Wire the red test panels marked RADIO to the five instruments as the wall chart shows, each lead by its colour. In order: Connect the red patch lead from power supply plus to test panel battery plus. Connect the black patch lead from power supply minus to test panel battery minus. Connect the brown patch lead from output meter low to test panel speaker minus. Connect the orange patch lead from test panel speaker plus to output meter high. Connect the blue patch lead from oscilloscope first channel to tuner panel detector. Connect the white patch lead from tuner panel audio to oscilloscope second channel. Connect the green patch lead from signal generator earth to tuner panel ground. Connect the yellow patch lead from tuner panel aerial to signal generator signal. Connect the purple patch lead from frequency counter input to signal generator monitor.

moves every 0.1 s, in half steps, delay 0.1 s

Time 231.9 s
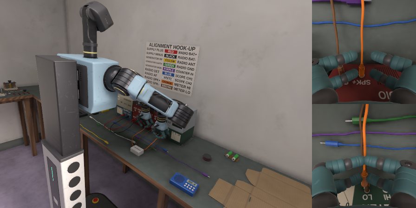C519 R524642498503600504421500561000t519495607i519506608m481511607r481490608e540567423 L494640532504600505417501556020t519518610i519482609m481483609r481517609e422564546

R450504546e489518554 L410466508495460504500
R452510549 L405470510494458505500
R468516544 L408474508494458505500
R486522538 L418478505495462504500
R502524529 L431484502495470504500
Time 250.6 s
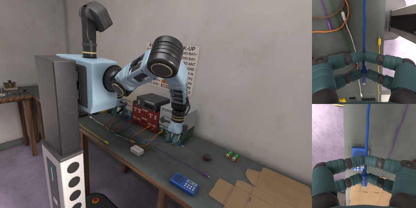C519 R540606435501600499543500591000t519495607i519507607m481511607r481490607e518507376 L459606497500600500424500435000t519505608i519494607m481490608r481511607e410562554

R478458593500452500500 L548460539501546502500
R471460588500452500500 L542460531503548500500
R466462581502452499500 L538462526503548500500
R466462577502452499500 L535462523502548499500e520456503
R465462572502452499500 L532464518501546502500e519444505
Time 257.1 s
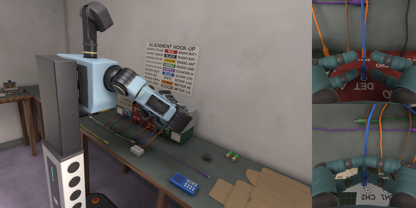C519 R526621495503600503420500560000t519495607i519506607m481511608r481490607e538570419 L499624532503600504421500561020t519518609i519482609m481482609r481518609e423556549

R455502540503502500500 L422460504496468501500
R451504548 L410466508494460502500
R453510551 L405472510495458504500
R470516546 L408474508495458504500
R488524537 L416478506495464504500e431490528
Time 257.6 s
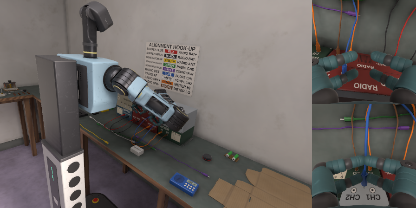C519 R518623504503600504421499561000t519495607i519506607m481511608r481490607e536574429 L483616533502600502409501540019t519518609i519482609m481482609r481518609e408555558

R501526527 L431482502495470504500
R507522520 L447488500497478502500
R507516512 L464492500498484501500
hold
L490498500
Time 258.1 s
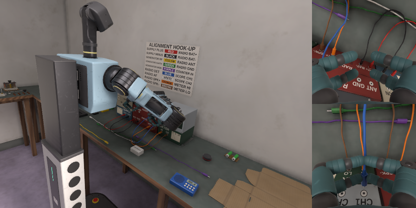C519 R518627510502600504421499561000t519495607i519506607m481511608r481490607e534576433 L471613534501600500403501523019t519518609i519482609m481482609r481518609e399554561

hold
hold
R499498498
R500498500
R505494506
R511490514
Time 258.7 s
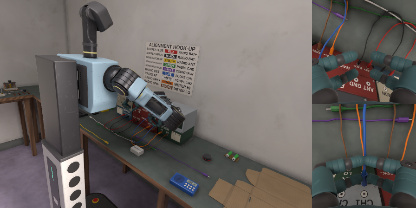C519 R519627510503600504421499561000t519495607i519506607m481511608r481490607e534576433 L470613534501600500402501522019t519518609i519482609m481482609r481518609e398554561

R513490517
R512494516
R510502513
R510506513
R509504511
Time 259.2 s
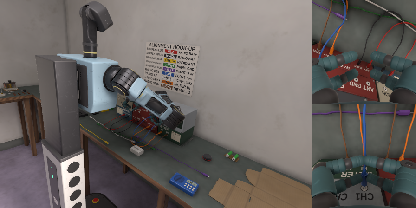C519 R521627514502600504421499561000t519495607i519506607m481511608r481490607e534575435 L471613534501600500402501522019t519518609i519482609m481482609r481518609e398554561

R510500513
R510496513
R512496516
R513498517
R515498519
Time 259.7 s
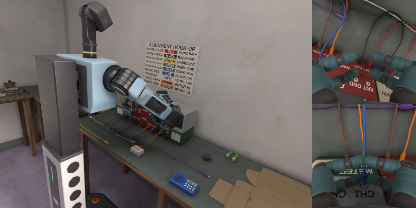C519 R523627516503600504421499561000t519495607i519506607m481511608r481490607e533575438 L470613534501600500402501522019t519518609i519482609m481482609r481518609e399554561

L500500500
R509500511
R501498502
R496498495
R496498495
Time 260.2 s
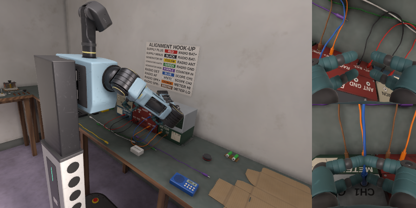C519 R523627516503600505421499561000t519495607i519506607m481511608r481490608e533575438 L471613534501600500402501522019t519518609i519482609m481482609r481518609e399554561

R496498495
hold
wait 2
Rm500485487
Rt500504496i500491492m500489491r500510492
Rt500495499i500502498m500499497r500501498
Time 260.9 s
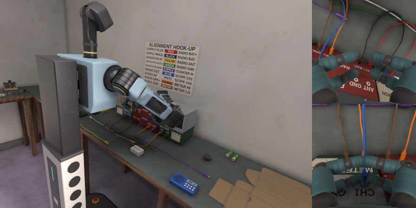C519 R523627516503600504421499561000t519495607i519506607m481511608r481490608e534575438 L471613534501600500402501522019t519518609i519482609m481482609r481518609e398554561

Rt500488501i500510501m500506500r500493501
Rt500487502i500512502m500507501r500492502
Rt500489503i500512503r500492502
Rt500496501i500506501r500496501
Ri500502500m500501500r500499500
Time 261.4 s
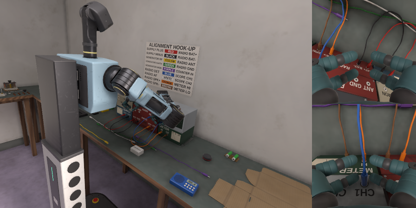C519 R523627516503600504421499561021t519481609i519518609m481518609r481482609e534575438 L470613534501600500402501522019t519518609i519482609m481482609r481518609e398554561

R499498498t500501500
R496484495t500501500i500499500
R491468492500502500500 L494498499
R481460489500508500500 L481500505500494500500
R469462489499518498500 L464502512500486500500
R456476491497530500500 L441504522500476500500
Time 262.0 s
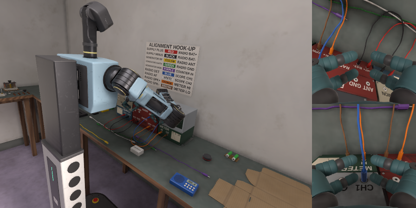C519 R521622515503600505423499564019t519482609i519518609m481518609r481482609e534574437 L468613535501600500402501519019t519518609i519482609m481482609r481518609e396554561

R447488493498540501500 L425506530498470501500
R442498494498544501500 L414508533498468501500
R440500493498546501500 L410508534500466503500
R440500493498546501500 L410508534501466502500
R440500493498546501500 L410508531501466502500
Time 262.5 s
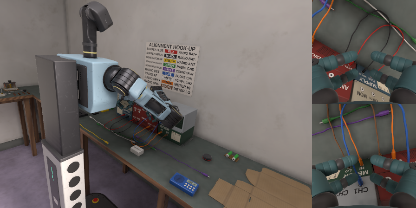C519 R511620514503600503443500582019t519482609i519518609m481518609r481482609e530578440 L453615541501600500400501499019t519518609i519482609m481482609r481518609e378554562

R441500495498546501500e485512519 L410508531501466502500
R442502494498548501500e492502519 L412506533500466503500
R441504492500548503500e496496521 L412508533498466501500
R441504492501546502500e495498519 L412510533498466501500
R441506492501546502500e487506520 L412514533500466500500
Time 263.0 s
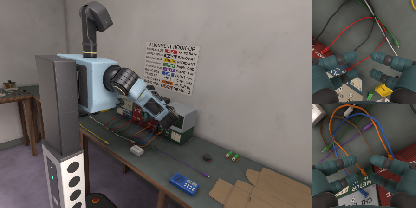C519 R498621512503600501475500597019t519482609i519518609m481518609r481482609e528580444 L435616548501600500403501474019t519518609i519482609m481482609r481518609e358550557

R440510491500546503500e485508519 L412518533501466502500
R440514491500546503500e483508518 L412520533501466502500
R440518491500546503500e479512516 L412524533500464503500
R440518491501546502500 L412526533500464503500
R439520489500548503500 L412528533498466501500
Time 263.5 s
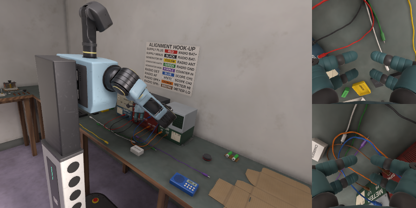C519 R486624511502600500508500600019t519482609i519518609m481518609r481482609e524582447 L416621555500600500413500451019t519518609i519482609m481482609r481518609e342544549

R440520488501548502500 L412528533500466500500
R439520489501548502500e469522512 L412526533500466500500
R440520488501546502500e475514514 L412528533501466502500
R441522489501546502500e474514512 L413534531501466502500
R444530490501542502500 L419552529501468502500
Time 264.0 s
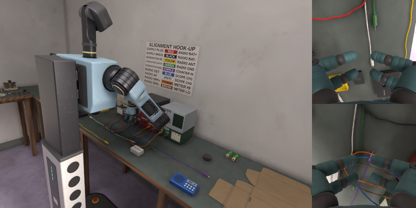C519 R473628509501600500542500591019t519482609i519518609m481518609r481482609e517587450 L397627563500600499428499431019t519518609i519482609m481482609r481518609e332538540

R453538491501538502500 L429572526501472502500
R466542491501526502500 L448584517500480500500
R481540495501516502500 L467582510
R492532496 L487568503
R498524497500502500500 L494550499501498502500
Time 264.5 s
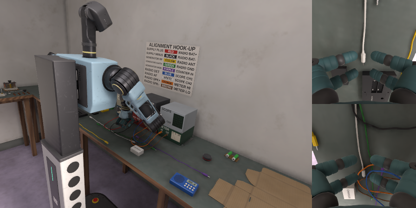C519 R464636508500600500561500580019t519482609i519518609m481518609r481482609e512591449 L385642568500600499440499420019t519518609i519483609m481482609r481518609e333540541

L499530498
L500512497
hold
R500500497
hold
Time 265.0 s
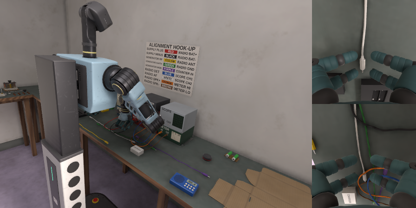C519 R464638508501600500561500579019t519482609i519518609m481518609r481482609e512591448 L385648568499600499440499420019t519518609i519483609m481482609r481518609e334542542

hold
hold
hold
R502500496 L504498495
hold
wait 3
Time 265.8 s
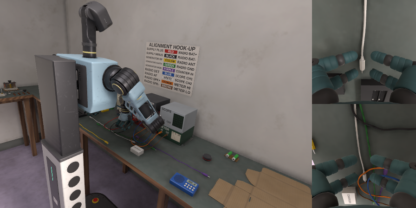C519 R465639508500600500561500579019t519482609i519518609m481518609r481482609e512591448 L386648567499600499440499420019t519518609i519483609m481482609r481518609e334542542

L501512502502498499500
L504524505
L505538504
L504542502502500499500
L502538499
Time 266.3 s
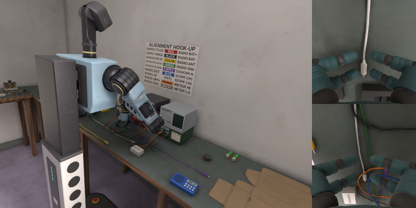C519 R465639508501600500561500579019t519482609i519518609m481518609r481482609e512591448 L386653568500600500441500419019t519518609i519483609m481482609r481518609e336545544

L500528497
L500516497
hold
L500510497
hold
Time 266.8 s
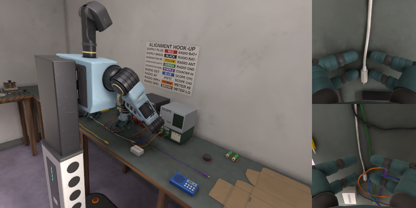C519 R465639508500600500561500579019t519482609i519518609m481518609r481482609e512591448 L386656568500600500441500419018t519517608i519483608m481483608r481517608e338547545

Lt500501502i500499502r500501502
Lm500499502
Lt500496501i500504501m500504501r500496501
hold
Lt500496501
Lt500496501i500504501m500504501r500496501
Lt500496501i500504501m500504501r500496501
Lm500499501r500501501
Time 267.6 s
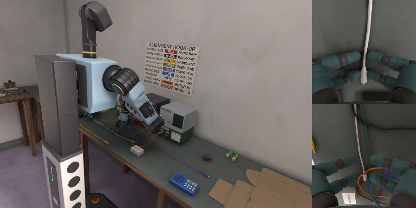C519 R465639508500600500561500579019t519482609i519518609m481518609r481482609e512591448 L386656568500600500441501419006t519511608i519489608m481488608r481512608e338547545

Lt500496501i500504501
Lt500496501i500504501
hold
Lt500496502i500504502
Lt500499500i500502499m500502500r500498500
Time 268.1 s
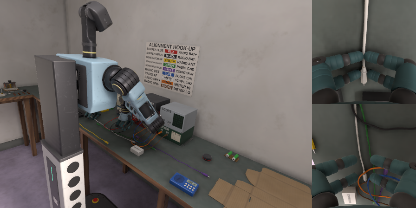C519 R465639508500600500561500579019t519482609i519518609m481518609r481482609e512591448 L386656568501600500441501419000t519507608i519491608m481487608r481513608e337547545

Lt500496497i500508495m500508496r500492496
Lt500493494i500513490m500514491r500486491
Lt500492494i500514490m500514491r500487491
L499500498
L499486498i500511491m500512492
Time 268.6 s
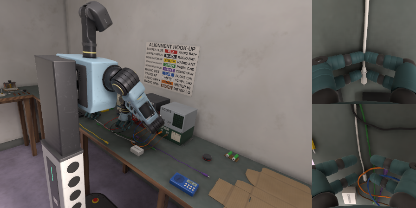C519 R465639508500600500561500579019t519482609i519518609m481518609r481482609e512591448 L386656568500600500441500419000t519505607i519494607m481489607r481511606e338547545

L499468498
L499450498i500511491
L499446496
L499452496
L500466497r500488491
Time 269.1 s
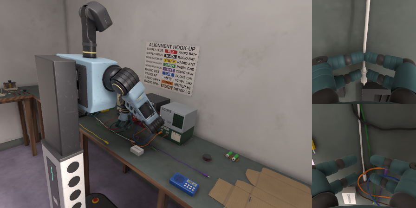C519 R465638508500600500561500579019t519482609i519518609m481518609r481482609e512591448 L386647568500600501441501419000t519505607i519494607m481489607r481511607e334542542

hold
hold
hold
hold
R500502497 L491492489500498500500
R500506497 L480486480500496500500
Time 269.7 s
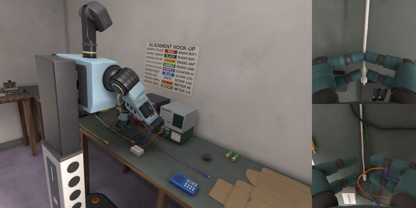C519 R465639508500600500561500579019t519482609i519518609m481518609r481482609e512591448 L386646568500600500441500419000t519505607i519494607m481489607r481511607e333541541

R498510497 L466476468500492500500
R496514495500498500500 L451472462500490500500
R496518495501496502500 L434468467500490500500e464462450
R496522495 L423470478498490501500
R496524495501496502500 L424476500
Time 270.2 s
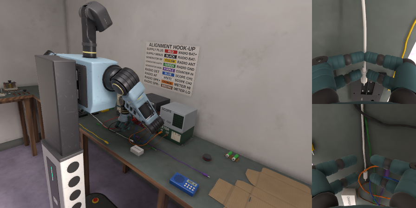C519 R464642508500600500560500580019t519482609i519518609m481518609r481482609e511592448 L375640562500600501446501416000t519505607i519494607m481489607r481511607e327533533

R496526495500496500500 L434486513
R495528496500496500500 L460494513500498500500
R495528496500496500500 L485496504
R496520495 L499498496
hold
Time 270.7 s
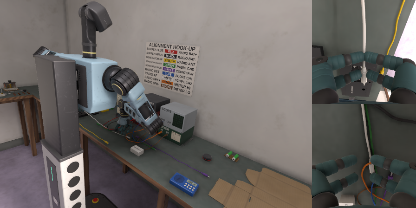C519 R463647507500600499557500582019t519482609i519518609m481518609r481482609e510593447 L367638564500600500448500415000t519505607i519494607m481489607r481511607e325530529

hold
hold
hold
hold
hold
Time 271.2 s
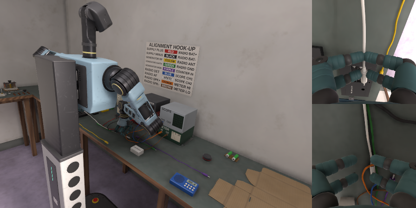C519 R463648507500600500557500582019t519482609i519518609m481518609r481482609e510593447 L367639564500600500448500415000t519505607i519494607m481489607r481511607e325530529

R494502505503490500500
R489508511503478500500
R483518518503470500500
R482526519500470500500
R485530514500478500500
R491530504
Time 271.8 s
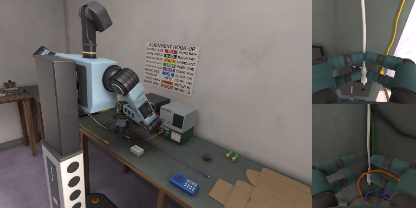C519 R460651510500600500544500590019t519482609i519518609m481518609r481482609e508593451 L367639564500600500448500415000t519505607i519494607m481489607r481511607e325530529

R491520492 L492498493
R485510481501502502500 L483498488
R476502475e497504492 L475498484
R470500470500504500500e494504492 L470498480
R467500467500504500500e491506492 L467498480
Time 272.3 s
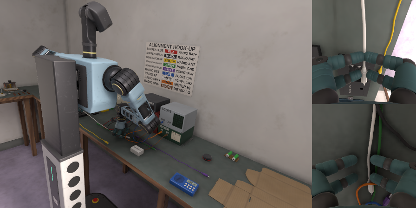C519 R456654508500600500542500591019t519482609i519518609m481518609r481482609e507594450 L364638562500600500448500415000t519505607i519494607m481489607r481511607e324528526

R466500466500506500500e490510490 L467498480
R466500466 L467498480
R467500467500506500500 L467498480
R470500468 L470500480
R475498474500504500500 L474500482
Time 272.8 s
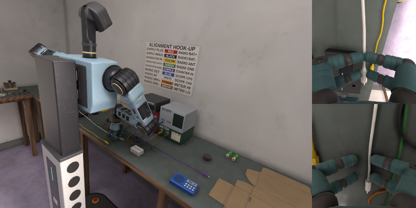C519 R450655502500600500545500589019t519482609i519518609m481518609r481482609e504596447 L357638558500600500448500415000t519505607i519494607m481489607r481511607e322525522

R487492487 L483498488
R500486497
R514478502500498500500
R522470499500496500500
R524470495500494500500 Lt500493495
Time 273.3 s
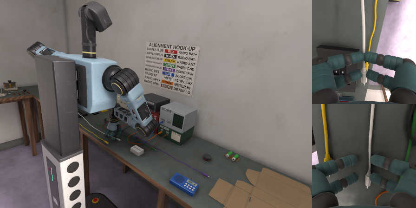C519 R449652500500600501545500589019t519482609i519518609m481518609r481482609e505596447 L354638557500600500448500415000t519505607i519494607m481489607r481511607e322524521

R520474493500494500500
R512484493
hold
hold
R500498497
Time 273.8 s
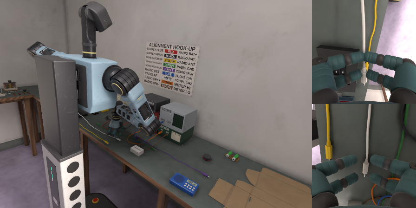C519 R452648499500600500543500590019t519482609i519518609m481518609r481482609e508595446 L354638557500600500448500415000t519505607i519494607m481489607r481511607e322524521

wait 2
R500510503500510500500
R500522507500518500500
R500536510500518500500
R502542506500512500500
R501538502500506500500
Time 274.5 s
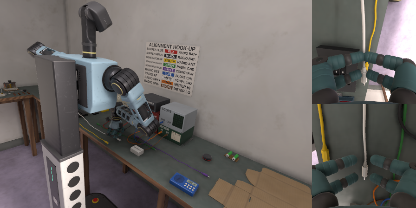C519 R452652501500600500550500587019t519482609i519518609m481518609r481482609e505596446 L354638557500600500448500415000t519505607i519494607m481489607r481511607e322524521

R500530497
hold
R500512497m500500501 L500500497
hold
hold
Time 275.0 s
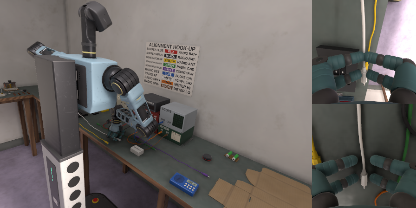C519 R452656501500600500552500586018t519483608i519517608m481517608r481483608e505596445 L354638557500600500448500415000t519505607i519494607m481489607r481511607e322524521

Ri500501502m500500502r500500502
Rt500499502
Rt500504501i500496501m500496501r500504501
hold
Rt500504501m500496501r500504501
Rt500504501i500496501m500496501r500504501
Rt500504501i500496501r500504501
